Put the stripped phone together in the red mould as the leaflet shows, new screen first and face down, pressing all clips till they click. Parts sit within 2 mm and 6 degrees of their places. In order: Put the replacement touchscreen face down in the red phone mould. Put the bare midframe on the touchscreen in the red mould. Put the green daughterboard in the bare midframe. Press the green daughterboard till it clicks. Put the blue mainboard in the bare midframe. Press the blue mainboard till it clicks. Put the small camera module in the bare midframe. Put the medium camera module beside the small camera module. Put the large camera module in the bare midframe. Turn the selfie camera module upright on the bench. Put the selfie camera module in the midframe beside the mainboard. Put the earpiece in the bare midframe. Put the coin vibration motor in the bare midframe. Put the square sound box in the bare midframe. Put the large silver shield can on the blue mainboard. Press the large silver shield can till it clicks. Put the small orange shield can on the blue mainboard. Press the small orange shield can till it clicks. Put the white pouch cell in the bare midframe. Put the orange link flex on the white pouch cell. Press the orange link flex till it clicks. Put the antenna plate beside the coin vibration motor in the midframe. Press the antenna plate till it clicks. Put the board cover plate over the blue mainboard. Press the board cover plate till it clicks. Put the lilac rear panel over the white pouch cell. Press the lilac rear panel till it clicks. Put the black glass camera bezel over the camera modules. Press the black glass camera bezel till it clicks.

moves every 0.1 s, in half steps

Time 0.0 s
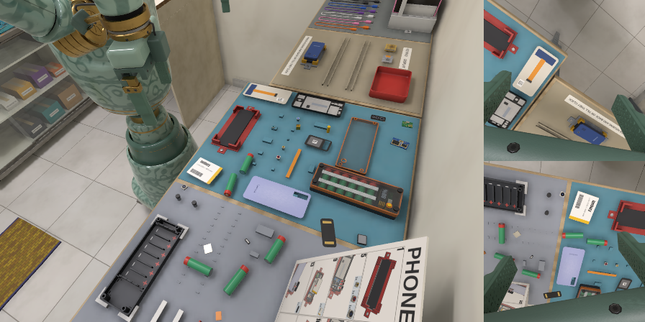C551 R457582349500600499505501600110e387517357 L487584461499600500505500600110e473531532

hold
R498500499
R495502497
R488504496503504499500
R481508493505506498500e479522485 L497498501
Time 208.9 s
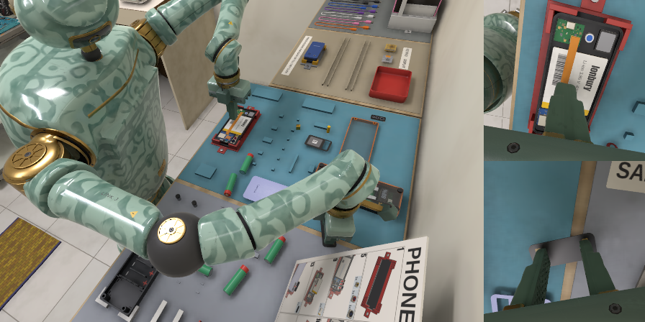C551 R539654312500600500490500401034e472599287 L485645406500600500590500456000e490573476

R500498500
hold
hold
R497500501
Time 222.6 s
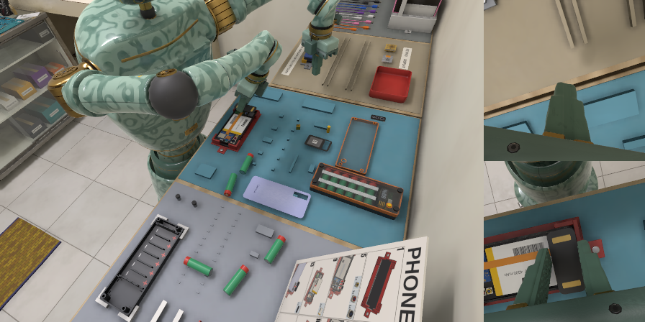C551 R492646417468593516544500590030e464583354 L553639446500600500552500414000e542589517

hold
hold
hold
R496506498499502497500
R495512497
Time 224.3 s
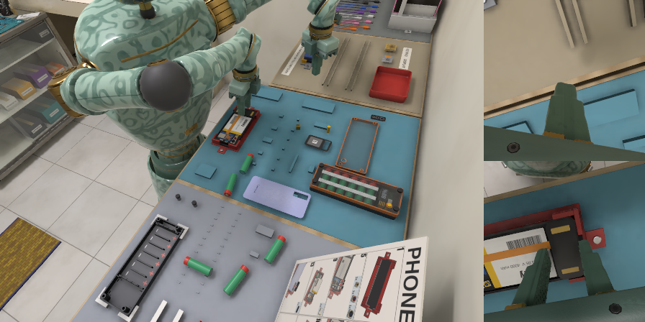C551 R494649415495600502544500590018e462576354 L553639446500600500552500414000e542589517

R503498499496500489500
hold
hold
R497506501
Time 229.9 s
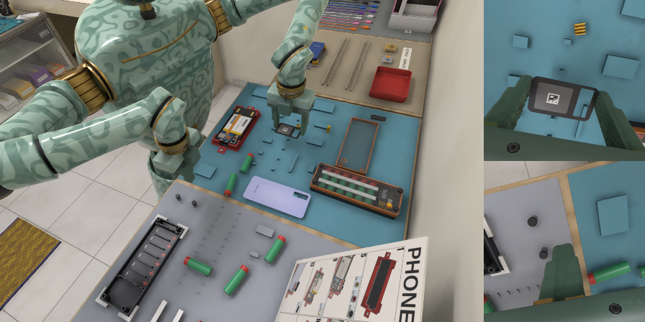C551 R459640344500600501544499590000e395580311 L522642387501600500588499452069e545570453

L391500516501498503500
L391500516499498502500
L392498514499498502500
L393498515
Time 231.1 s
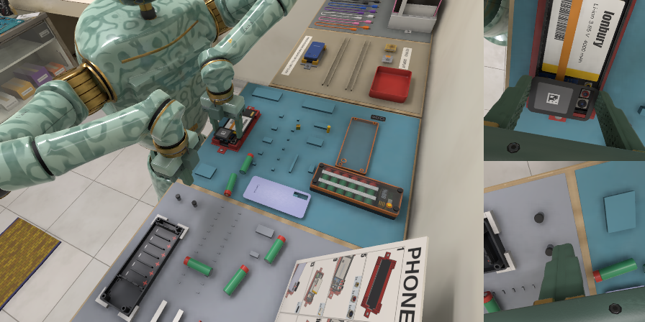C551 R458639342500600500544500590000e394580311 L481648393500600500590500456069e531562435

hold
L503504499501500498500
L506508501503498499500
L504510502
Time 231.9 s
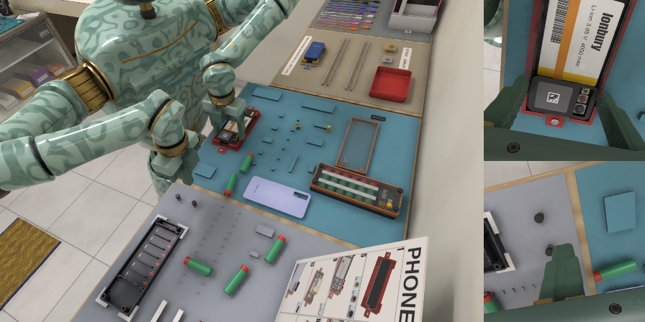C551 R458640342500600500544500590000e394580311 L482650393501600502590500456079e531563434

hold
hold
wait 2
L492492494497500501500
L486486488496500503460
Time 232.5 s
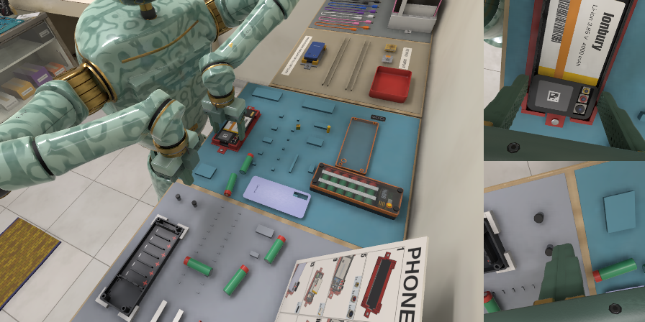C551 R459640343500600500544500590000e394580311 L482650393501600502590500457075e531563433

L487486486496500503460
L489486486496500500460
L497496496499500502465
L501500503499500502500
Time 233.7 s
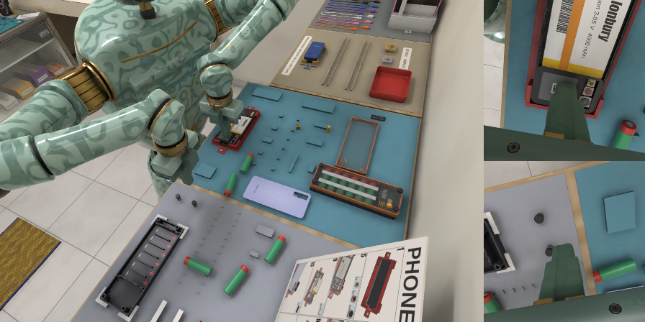C551 R458639342500600500544500590000e394580311 L480650391500600500590500457000e530564432

hold
L499516502
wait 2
R528502498500500500540 L499502502
R557502498500500500540 L499488502
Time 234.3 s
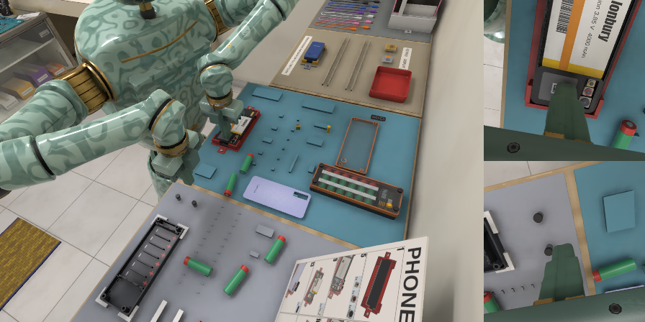C551 R460640342500600500544500590000e396580311 L480650391500600500590500457000e530564432

R589504498500500500540 L499474502
R606504498498500499540 L499468502
R617506499499500497540 L499480502
R622506499501500498513
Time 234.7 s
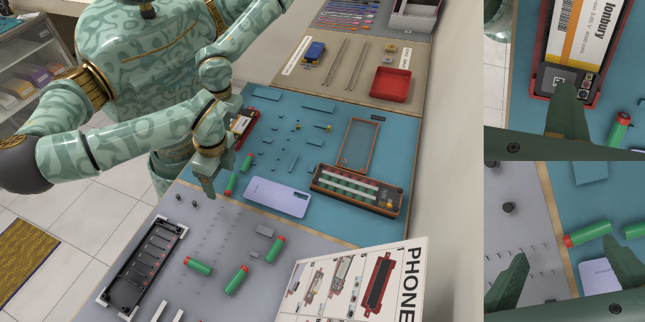C551 R481641341499600500544500590080e416580314 L480645392500600500590500456000e530561434

R620506498 L500498500
R612508496
R587512497
R559516499
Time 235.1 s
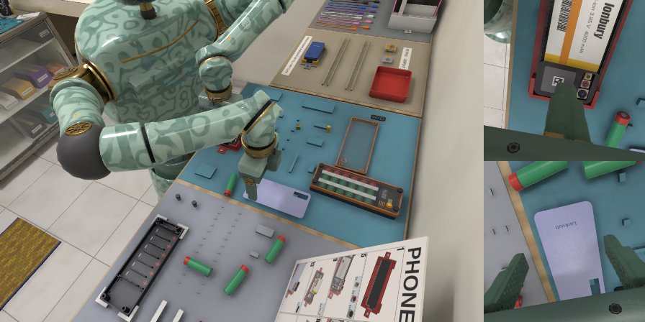C551 R504642340499600501544500590083e435583322 L480645392500600500590500456000e530561434

R529512501
R509504500
hold
hold
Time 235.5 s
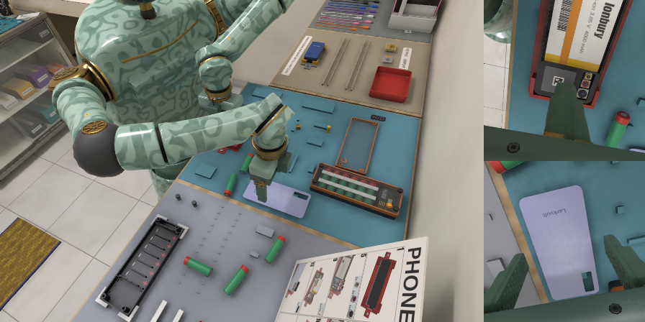C551 R508644340500600500544500590083e438585323 L480645392500600500590500456000e530561434

R498514499
R499530497
R498536495
R498532495
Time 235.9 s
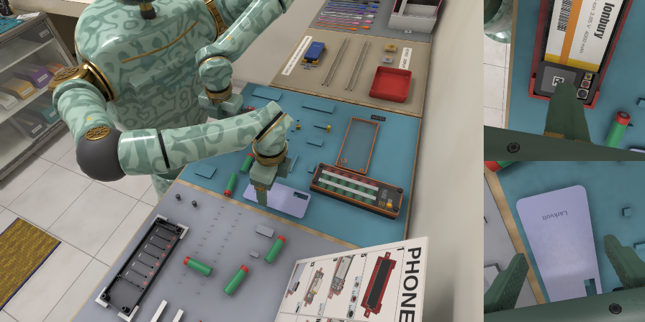C551 R508649339500600500544500590083e438588323 L480645392500600500590500456000e530561434

R497526496
R500516500
R500508500
hold
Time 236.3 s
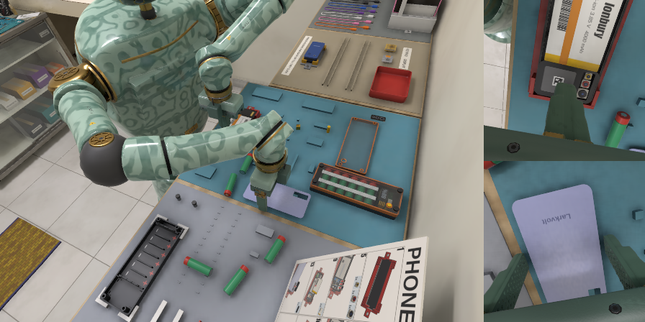C551 R508653339500600500544500590083e438590322 L480645392500600500590500456000e530561434

hold
R499498502500500500486
hold
hold
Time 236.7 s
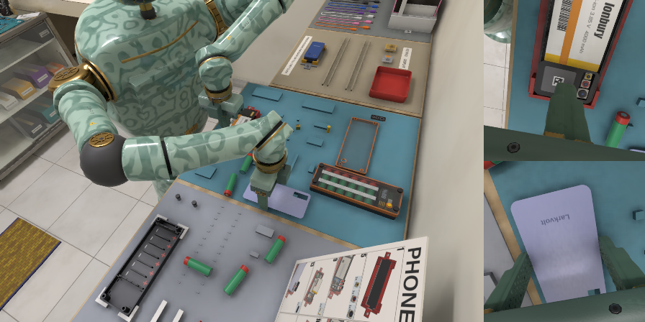C551 R508653339500600500544500590072e438590322 L480645392500600500590500456000e530561434

hold
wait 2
R499478502 L515486505
R498454504500504500500 L536476514
R495444520500514500500 L566478525
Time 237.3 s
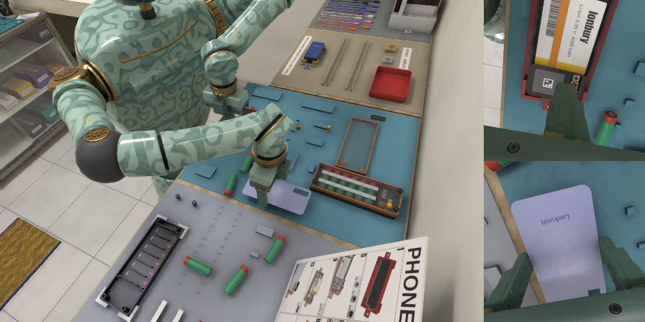C551 R507647339500600500546500589072e438588323 L485642393499600500590500456000e532560438

R489450539500526500500 L588490534501500498500
R481470569500544500500 L603496536
R473486592501560503500 L606496538
R469496605501568503500 L605496540
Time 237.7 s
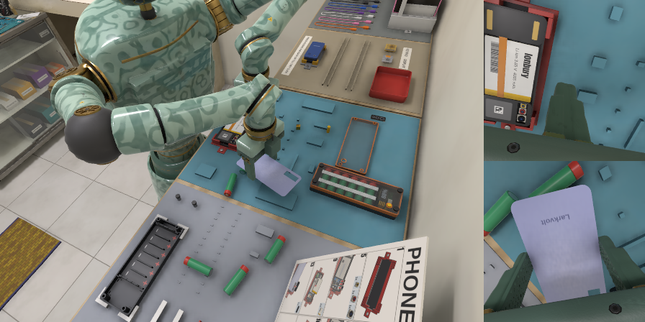C551 R504642352500600500570500572072e438578325 L504641400499600500590500456000e543564456

R468498607501572503500 L607496541
R468498607502572501500 L608496539
R468498607502572501500 L606494538502498496500e515518577
R468500607502572501500e526452554 L603494536e508516567
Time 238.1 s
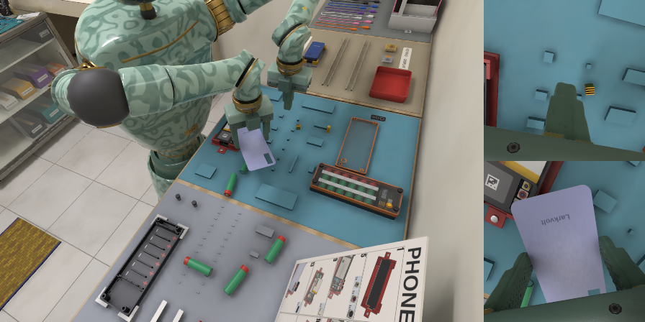C551 R497642377500600500598500520072e442566334 L529640408499600500590500457000e549569474

R468500607502572501500 L597494534
R469498605502570501500e524438582 L578498528
R468500603501566503500e514410622 L556498522
R474508583501554503500e504408639 L530498511501500498500
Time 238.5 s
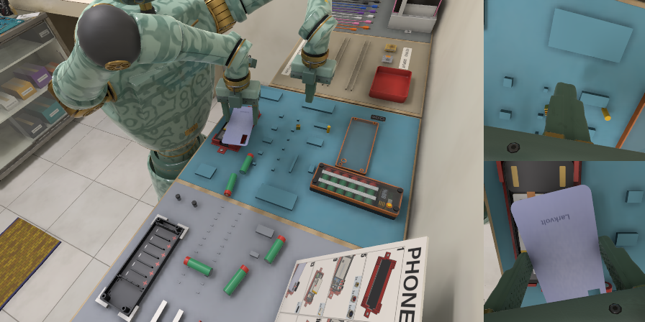C551 R491642398499600500596500471072e447552353 L543640413499600500590500457000e550573484

R482516562500542500500e499434625 L509498505
R491524536501526498500e502470580
R496528516503512499500e508494542
R497518505e506502514
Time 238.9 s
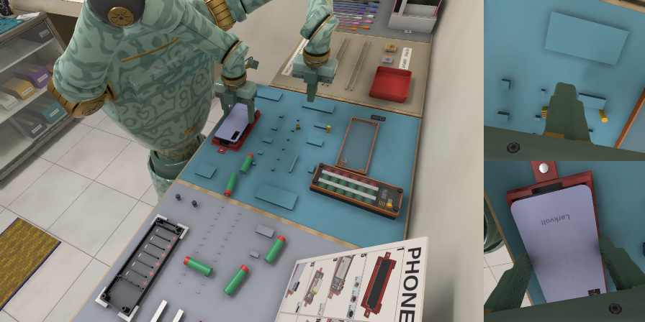C551 R489647405500600500590500456072e448544372 L544640414500600500590500456000e550573484

hold
hold
R500498500
R500500500
R499506502498502499500
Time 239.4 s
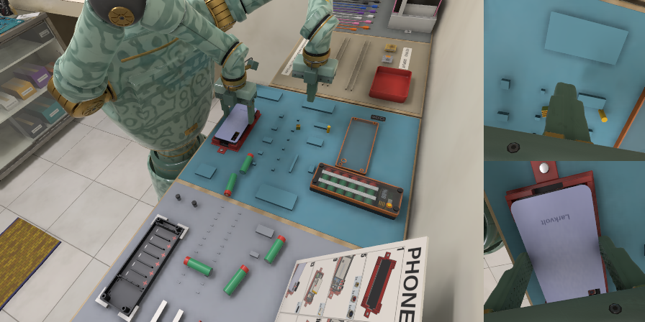C551 R489648405500600501590500456072e448544372 L544640414500600500590500457000e550573484

R497510501
R497510501
R497508501
R500504500
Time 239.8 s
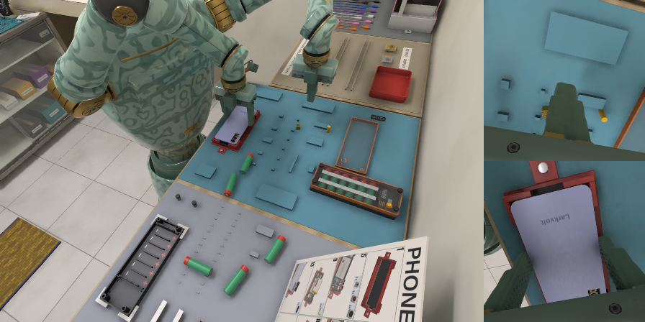C551 R489650405500600500589500455072e449544373 L544640414500600500590500457000e550573484

R500500500500500500510
R500500500500500500505
hold
hold
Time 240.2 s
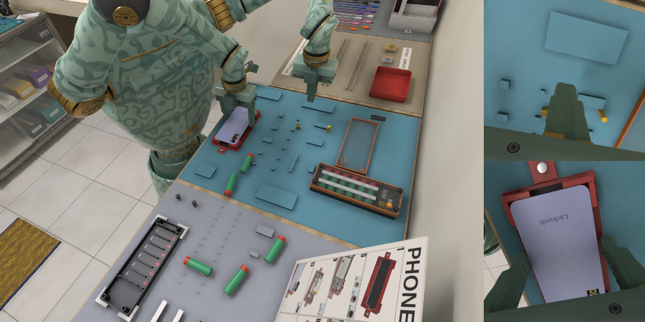C551 R489650405500600500589500455077e449545373 L544640414500600500590500457000e550573484

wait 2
R497490496
R494484490
R488488483
R488496480
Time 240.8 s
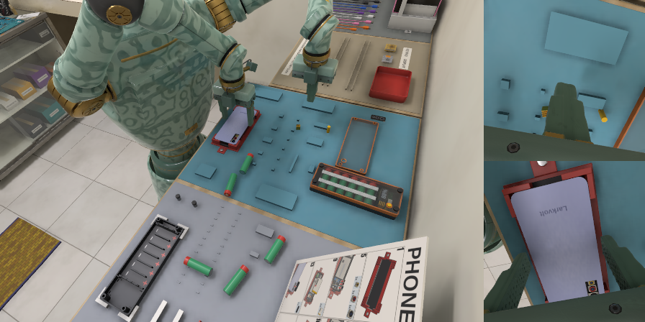C551 R489648404501600500589499455077e448543372 L544640414500600500590500457000e550573484

R492498485
hold
hold
R499500502500500500460
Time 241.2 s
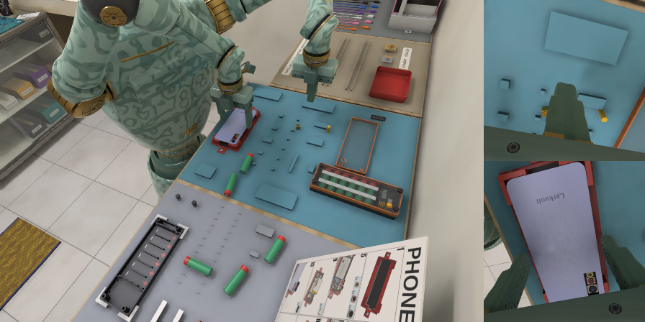C551 R487648401500600500589500455077e447543370 L544640414500600500590500457000e550573484

R499500502500500500460
R499500502500500500460
R500498500500500500463
hold
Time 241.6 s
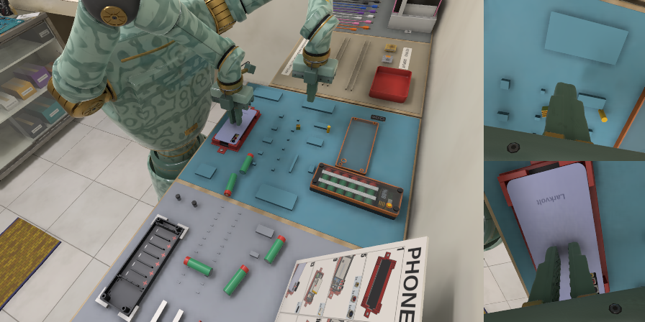C551 R487648401500600500589500455000e447543370 L544640414500600500590500457000e550573484

hold
R499500502
R499506502
R497512501
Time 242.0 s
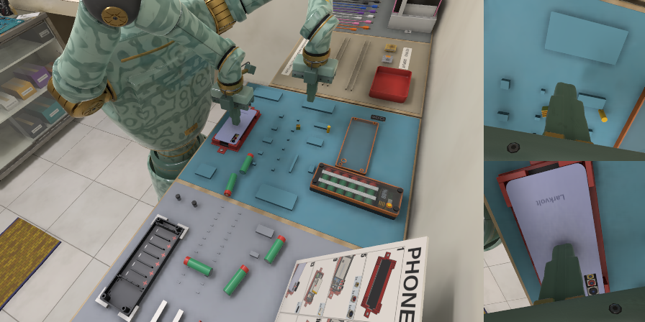C551 R487649401500600500589500455000e447543370 L544640414500600500590500457000e550573484

R498512499
R500510500
R500514500
R500518500
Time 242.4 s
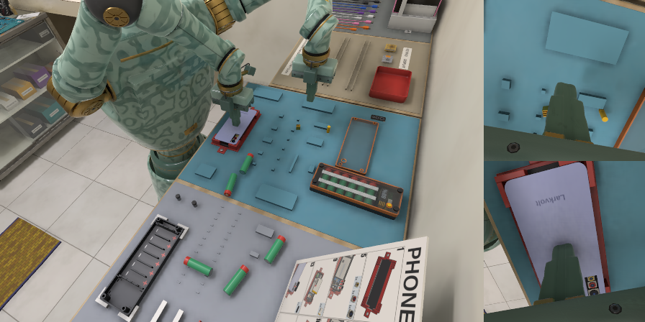C551 R487650401501600500589499455000e448543371 L544640414500600500590500457000e550573484

hold
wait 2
R498504499
R498490499
R498476499
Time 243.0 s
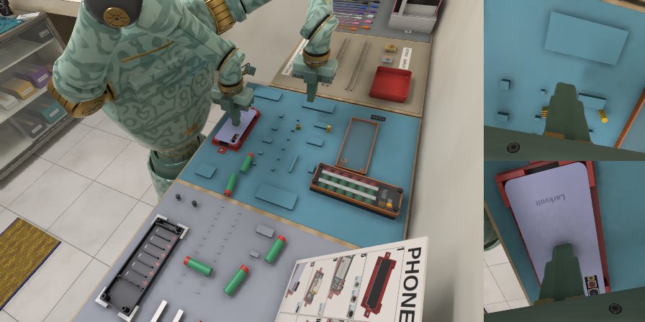C551 R487649401500600500589500455000e447543370 L544640414500600500590500457000e550573484

R496468495
R488478480
R478492464
R473498457
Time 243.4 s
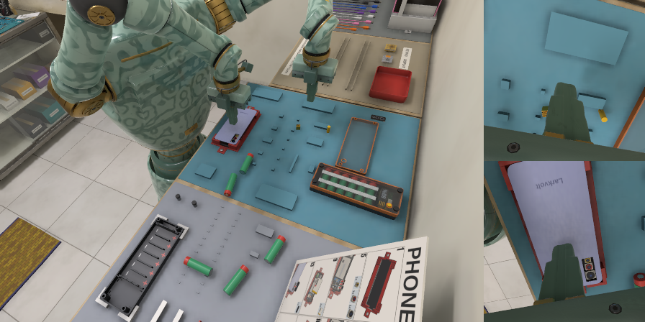C551 R485645397500600500589500455000e443541366 L544640414500600500590500457000e550573484

R474500458
R479504467
R485508477
R490512488
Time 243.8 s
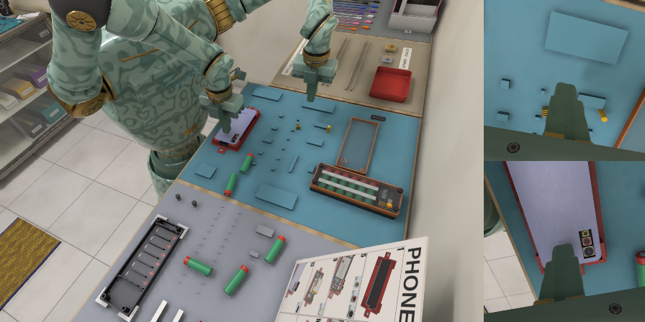C551 R480646390500600500589500455000e439540361 L544640414500600500590500457000e550573484

R497516496
R499518502
R499518502
R497516501
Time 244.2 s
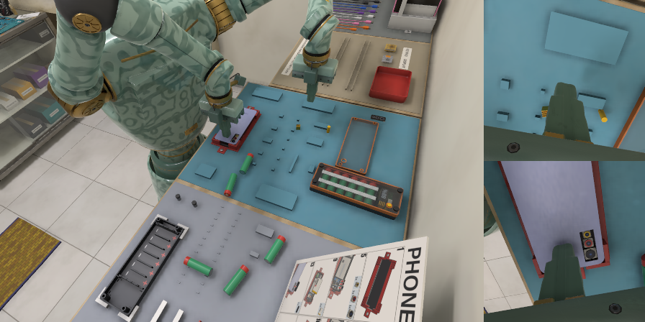C551 R480649390500600500589500455000e441541362 L544640414500600500590500457000e550573484

R497514501
R497518501
R497522501
hold
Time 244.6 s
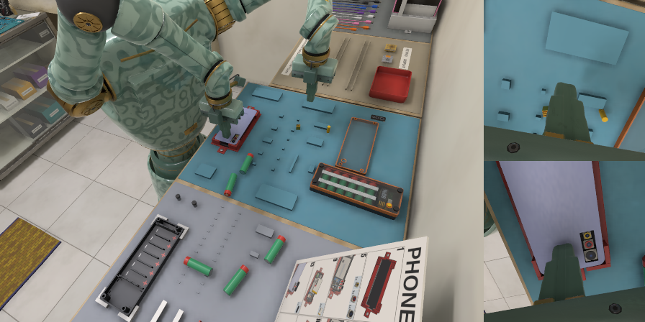C551 R480650390501600500589499455000e441541362 L544640414500600500590500457000e550573484

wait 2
R498518499
R498516499
R498512499
R498508499
R498506499
R498502499
